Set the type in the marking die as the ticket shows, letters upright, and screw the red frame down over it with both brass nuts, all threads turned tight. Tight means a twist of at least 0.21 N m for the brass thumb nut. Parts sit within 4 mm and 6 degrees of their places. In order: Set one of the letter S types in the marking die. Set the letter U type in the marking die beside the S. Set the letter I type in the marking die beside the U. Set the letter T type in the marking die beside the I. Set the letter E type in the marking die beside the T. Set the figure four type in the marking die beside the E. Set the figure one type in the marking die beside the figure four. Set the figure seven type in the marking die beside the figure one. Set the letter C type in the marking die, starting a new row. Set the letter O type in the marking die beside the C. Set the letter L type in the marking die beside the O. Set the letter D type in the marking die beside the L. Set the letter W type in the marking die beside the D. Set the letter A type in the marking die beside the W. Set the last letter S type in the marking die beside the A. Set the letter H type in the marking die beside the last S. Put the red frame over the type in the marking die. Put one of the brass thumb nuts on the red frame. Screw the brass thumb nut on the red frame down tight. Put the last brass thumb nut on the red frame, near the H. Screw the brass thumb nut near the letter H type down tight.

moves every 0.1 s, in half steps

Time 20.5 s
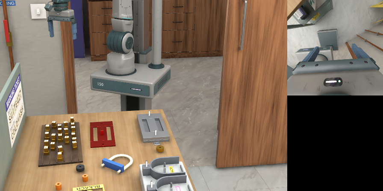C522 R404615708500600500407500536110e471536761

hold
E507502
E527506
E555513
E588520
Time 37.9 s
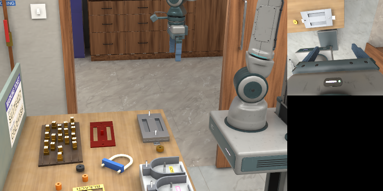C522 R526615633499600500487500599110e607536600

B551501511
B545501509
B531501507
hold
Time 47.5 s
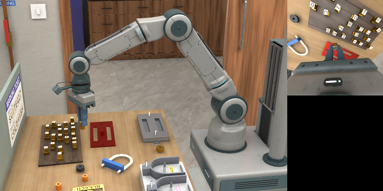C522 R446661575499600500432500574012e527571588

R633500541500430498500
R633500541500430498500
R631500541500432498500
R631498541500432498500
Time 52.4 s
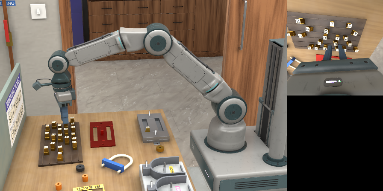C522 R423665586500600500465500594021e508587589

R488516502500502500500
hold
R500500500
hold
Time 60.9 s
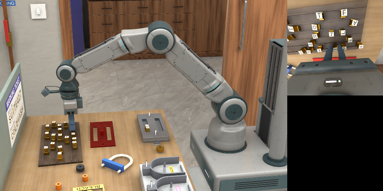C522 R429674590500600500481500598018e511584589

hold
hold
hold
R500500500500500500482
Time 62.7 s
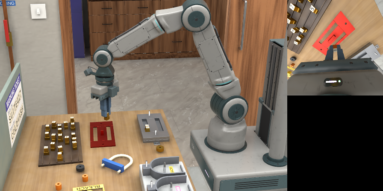C522 R465661594499600500561500579012e543563588

R626498513500586498500
R624498513500584500500
R614504513500578500500
R600512512500566498500
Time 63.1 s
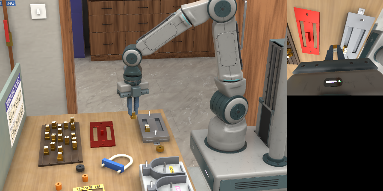C522 R490662597499600500595501531012e565557594

R570522508500540498500
R540530503500518498500
R516522500
hold
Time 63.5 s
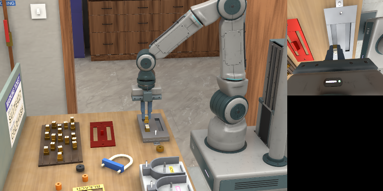C522 R500667598500600500599500513012e571557597

hold
hold
hold
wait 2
R498514500
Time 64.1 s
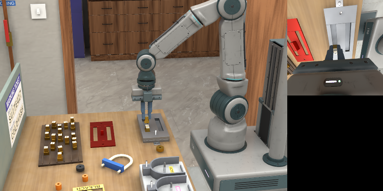C522 R500667598500600500599500513012e571557597

R498526500
R500530500
R500522500500500502500
R500518498
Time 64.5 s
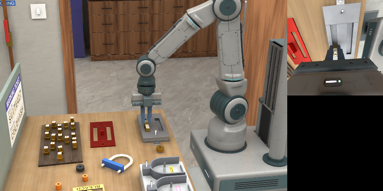C522 R500672598500600500599500513012e568557595

R500518496
R500514492
R500510490
hold
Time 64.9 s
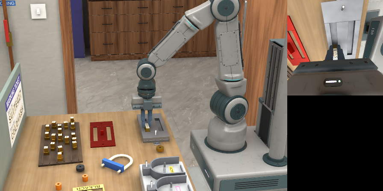C522 R500675597500600500599500513012e566557594

hold
hold
R500504498500500500510
R500504498500500500509
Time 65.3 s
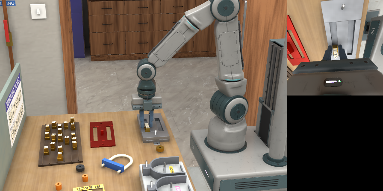C522 R500675596500600500599500513023e565557594

hold
hold
R500486500
R498462500
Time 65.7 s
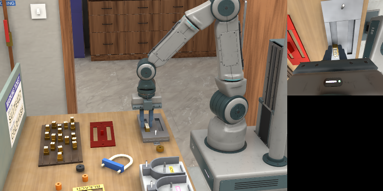C522 R500673596500600500599500513021e566557594

R482442498
R454432493
R416444488
R386472483
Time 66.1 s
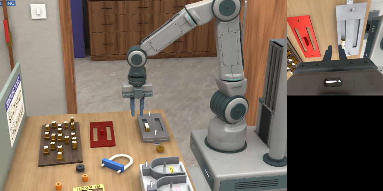C522 R488661594499600500599501513021e566557594

R368494481500498498500
R362502479
R362500479500498502500
R362502479500498502500e389550459
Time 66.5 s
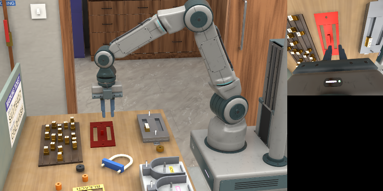C522 R460661590500600500599500515021e542564586

R362502477
R360502477500498502500
R362500479500498502500
R362500481
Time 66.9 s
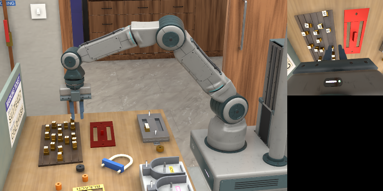C522 R432661585501600500599499516021e520578580

R368504479500498502500
R378510481
R404518486
R436530491
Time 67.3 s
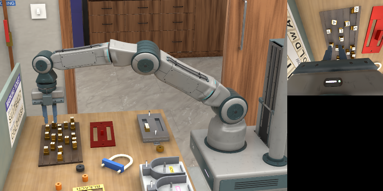C522 R410663582500600500599500517021e499600581

R468528495
R488516498
R496504500
hold
hold
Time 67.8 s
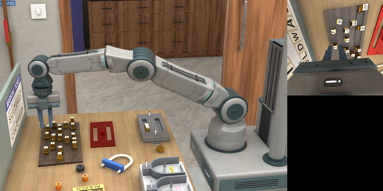C522 R407667581500600500599500517021e495606582

hold
hold
hold
R500518494500498500500
R502536488500496500500
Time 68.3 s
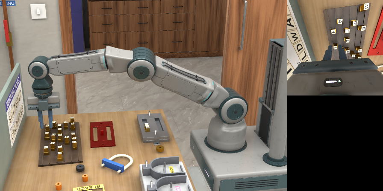C522 R407669581500600500598500517021e495606581

R502544490
R500534496500498500500
R500520502
hold
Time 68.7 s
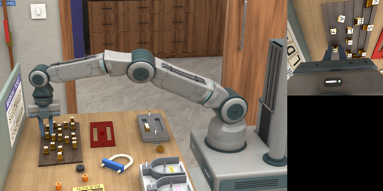C522 R407675580500600500598500519021e495607580

hold
hold
R500500500500500500479
hold
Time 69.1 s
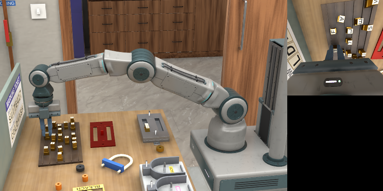C522 R408675580500600500598500519012e495607580

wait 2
R500496500
R500476500
R506452502
R534434509
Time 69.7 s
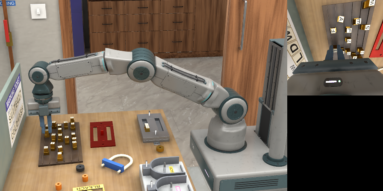C522 R408670580500600500598500519012e496606580

R564432515500502500500
R598452522
R617480527
R631496529500502498500
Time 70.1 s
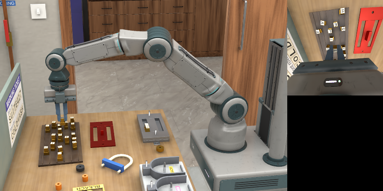C522 R422661583499600500598501518012e512585580

R635498529500504498500
R637500531
R635500531500502498500
R635500531500502498500
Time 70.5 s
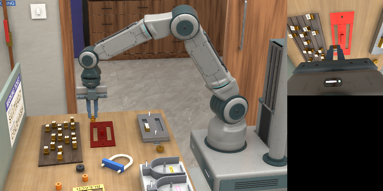C522 R450661589499600500599501516012e534568583

R635500531500504498500
R637500531
R635500531
R627502529500502498500
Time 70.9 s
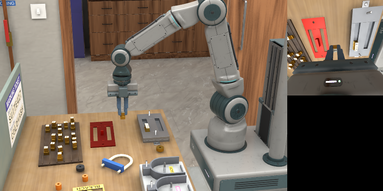C522 R481661597499600500599501515012e557559591

R613508527
R584520520
R550530513
R522524504
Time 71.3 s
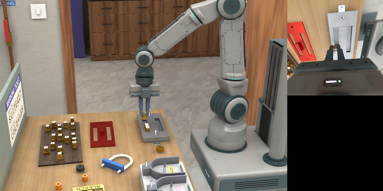C522 R499665601500600500599501514012e571557597

hold
hold
hold
hold
hold
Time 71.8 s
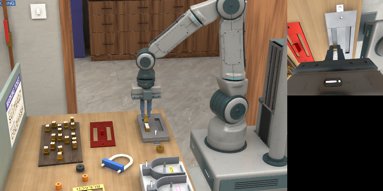C522 R500666601500600500599500514012e571557597

hold
R500516500
R500532500500502500500
R500534500
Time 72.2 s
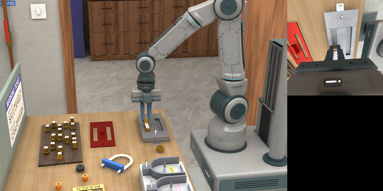C522 R500670601500600500599500513012e569557596

R500526498
R500520496
R500518494
R500512496
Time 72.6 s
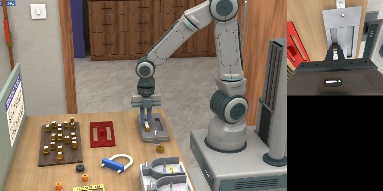C522 R500674600500600500599500513012e565557595

hold
hold
R500500498500500500510
R500500498500500500509
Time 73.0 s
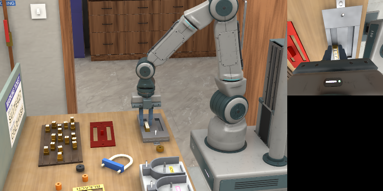C522 R500675600500600500599500513022e565557594

R500500498
hold
R500496500
R498476500
R492452500500494500500
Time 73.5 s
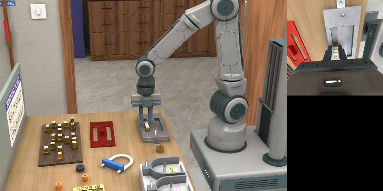C522 R499672600500600500599500513021e566557595

R466436499500478500500
R432436500500458500500
R394458502500436500500
R372484501500422500500
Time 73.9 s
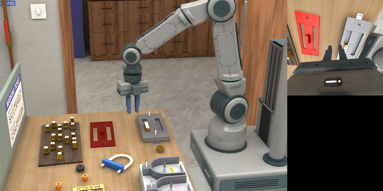C522 R484661600500600500589500546021e562558593

R360500501500414500500
R360502503500412500500
R360502503500412500500
R360502503500412500500
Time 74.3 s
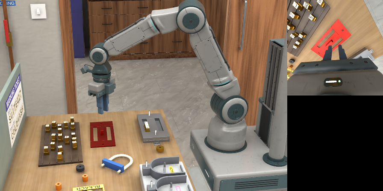C522 R455661600500600500546500589021e537566588

R358502501500412500500
R362502501500414500500
R370506501500420502500
R386514501500432502500
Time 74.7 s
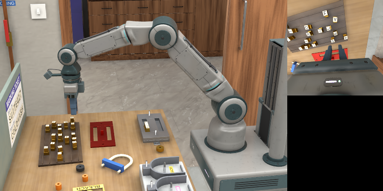C522 R427662600500600500489500599021e515581591

R418526502500456502500
R452534501500480502500
R480522502
hold
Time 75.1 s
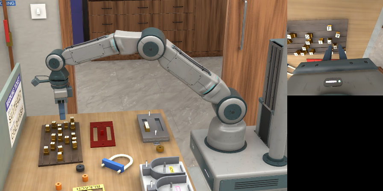C522 R419667600500600500475500597021e504591593

R500500500
R502500500500500500500
hold
R500500500
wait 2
R506516502
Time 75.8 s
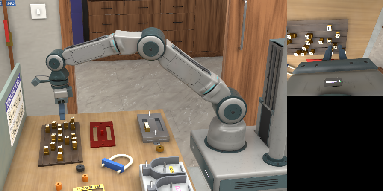C522 R418667600500600500475500597021e504591593

R512532502
R510538502
R504532500
R500520500
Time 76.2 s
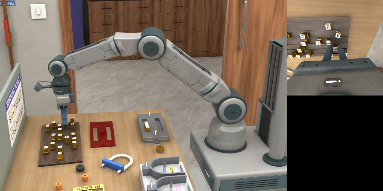C522 R420673600500600500475500597021e504591593

R500508500
hold
hold
R500500500500500500479
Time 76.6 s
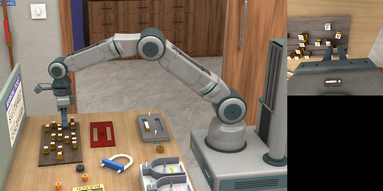C522 R420675600500600500475500597021e504591593

hold
hold
hold
R500486500
R502464500500502500500
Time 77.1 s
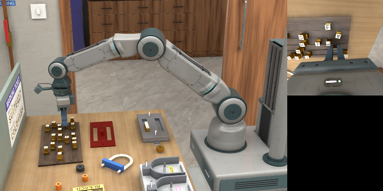C522 R420674600500600500475500597012e504591593

R520442502500512500500e524472491
R548432503500530500500
R584444504500554500500
R614468505500572500500
